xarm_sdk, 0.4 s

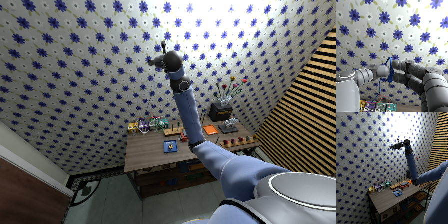R 815 -237 719, 96 -11 -24, -11 -99 1, 3, tips 0 -15 158, 15 9 161, -15 12 160. Base. Head -20 38. Camera 138 -35 900, 74 -27 -62, -34 -94 0
arm.set_servo_cartesian([815.0, -237.3, 718.6, 178.2, -75.9, -4.5])
arm.set_gripper_position(15)
arm.move_thumb(0.0, -14.8, 157.7)
arm.move_index(15.2, 8.6, 160.5)
arm.move_middle(-15.2, 12.1, 160.0)
base.move(0.0, 0.0, 0.0)
head.move(-20.1, 38.2)

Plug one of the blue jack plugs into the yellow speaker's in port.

arm.set_servo_cartesian([787.1, -172.7, 626.7, 179.3, -70.3, -1.7])
arm.set_gripper_position(0)
arm.move_thumb(0.0, -8.7, 154.5)
arm.move_index(15.2, 3.3, 157.0)
arm.move_middle(-15.2, 6.8, 157.6)
base.move(0.1, -0.1, 0.0)
